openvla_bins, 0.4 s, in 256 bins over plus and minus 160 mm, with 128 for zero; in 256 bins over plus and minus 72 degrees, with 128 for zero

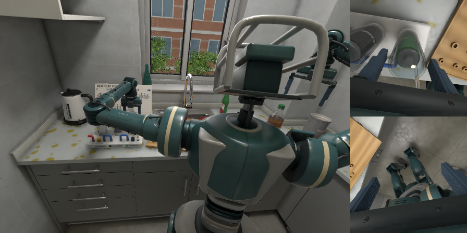R 505 -75 653, -7 86 50, 74 38 -56, 110. L -261 -5 1012, -7 86 51, 100 4 7, 73. Base. Camera 686, 7 -86 -50

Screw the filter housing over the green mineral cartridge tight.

128 128 128 128 128 128 255 128 128 128 134 58 86 168 128 128 128
